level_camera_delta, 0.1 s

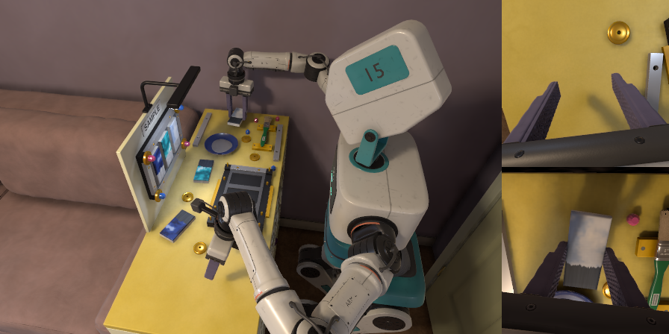R -60 829 1180, 0 100 1, 95 1 -30, 52. L -98 801 470, -25 97 7, 27 0 96, 75. Base. Camera 884, 0 69 72, 100 0 0

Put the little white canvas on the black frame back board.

R507489457500475500496 L500500500 B500500500
